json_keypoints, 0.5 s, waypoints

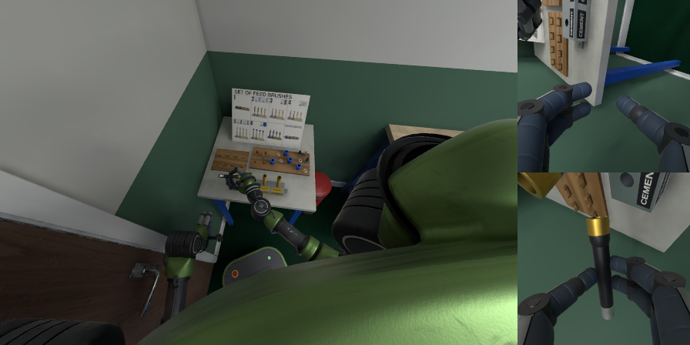R 497 -53 144, 77 42 -49, -64 48 -60, 9, tips 0 -13 144, 12 13 146, -12 13 146. L 350 93 113, 67 -33 -66, -60 29 -75, 26, tips 0 22 145, 12 -21 147, -12 -21 147. Base. Head -22 60. Camera 93 -25 845, 46 -19 -86, -38 -92 0
{"right": {"points": [404.9, -102.5, 201.8, 506.5, -59.7, 152.2, 488.0, -45.7, 134.8], "thumb": [0.0, -13.4, 144.3], "index": [11.5, 12.6, 146.5], "middle": [-11.5, 12.7, 146.5]}, "left": {"points": [269.0, 132.0, 193.2, 336.0, 99.4, 96.4, 363.3, 86.2, 130.6], "thumb": [0.0, 22.0, 145.2], "index": [11.5, -20.8, 146.6], "middle": [-11.5, -20.8, 146.6]}, "base": [0.0, 0.0, 0.000], "head": [-0.392, 1.044]}

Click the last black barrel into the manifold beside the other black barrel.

{"right": {"points": [402.8, -72.4, 201.9, 508.2, -57.9, 145.5, 497.9, -62.0, 128.8], "thumb": [0.0, 15.7, 128.2], "index": [11.5, -14.3, 131.6], "middle": [-11.5, -15.1, 131.6]}, "left": {"points": [269.2, 132.2, 193.1, 336.1, 99.6, 96.2, 363.6, 86.3, 130.6], "thumb": [0.0, 22.3, 145.3], "index": [11.5, -20.8, 147.0], "middle": [-11.5, -20.8, 147.0]}, "base": [0.1, 0.0, 0.000], "head": [-0.389, 1.042]}
